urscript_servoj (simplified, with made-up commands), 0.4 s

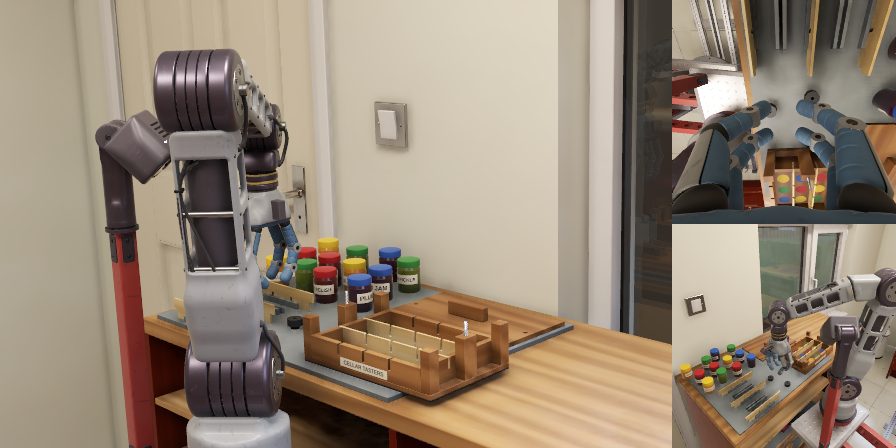R joints -48 -17 128 -1 69 42, 511 207 115, 1 -1 -100, 99 12 1, 27, tips 19 -21 146, 18 22 147, -18 22 147, -18 -22 146. Torso joints 246. Base. Camera -418 -1314 601, 56 80 -22, 81 -58 -5
servoj([-0.8364, -0.2910, 2.2300, -0.0143, 1.2021, 0.7249])
rq_move(201)
set_thumb([0.019, -0.021, 0.146])
set_index([0.018, 0.022, 0.147])
set_middle([-0.018, 0.022, 0.147])
set_ring([-0.018, -0.022, 0.146])
set_torso([0.246])
set_base([0.000, 0.000, 0.0000])

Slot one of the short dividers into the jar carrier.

servoj([-1.0955, -0.1460, 2.1343, -0.0031, 1.1485, 0.9894])
set_index([0.018, 0.022, 0.146])
set_ring([-0.018, -0.022, 0.147])
set_base([0.000, 0.000, 0.0002])
